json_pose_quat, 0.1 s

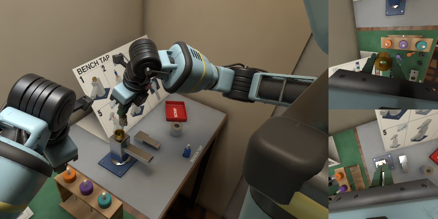R 520 -29 212, 35 8 -94, 20 -98 -1, 7. L 455 202 235, 32 -3 -95, -95 -1 -32, 41. Base. Camera 79 287 654, 52 -59 -62, -70 -71 9
{"right": {"position": [0.520, -0.029, 0.212], "rotation": [0.022, -0.979, -0.100, -0.179], "gripper": 0.007}, "left": {"position": [0.455, 0.202, 0.235], "rotation": [0.104, -0.700, 0.696, -0.123], "gripper": 0.041}, "base": [0.000, 0.000, 0.000]}

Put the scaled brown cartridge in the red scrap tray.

{"right": {"position": [0.528, -0.079, 0.211], "rotation": [0.018, -0.981, -0.072, -0.177], "gripper": 0.000}, "left": {"rotation": [0.105, -0.700, 0.696, -0.123], "gripper": 0.031}}
